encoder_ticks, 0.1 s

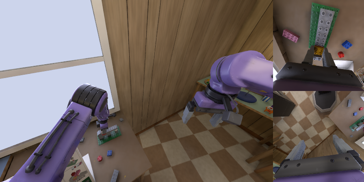R joints 153 54 60 118 -10 -118 96, 371 -202 489, 0 0 -100, 0 100 0, 94. L joints 117 -12 -17 95 34 -36 113, 477 320 101, -9 15 -98, -83 -56 0, 31. Torso joints 825. Base. Camera 134 10 794, 78 10 -61, 13 -99 0
3787,2659,2729,3389,1937,708,3140,94,3376,1907,1853,3134,2438,1638,3334,31,825,0,0,2048

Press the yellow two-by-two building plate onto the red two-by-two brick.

3784,2655,2730,3385,1937,709,3139,94,3360,1916,1855,3124,2438,1647,3327,20,825,0,0,2048
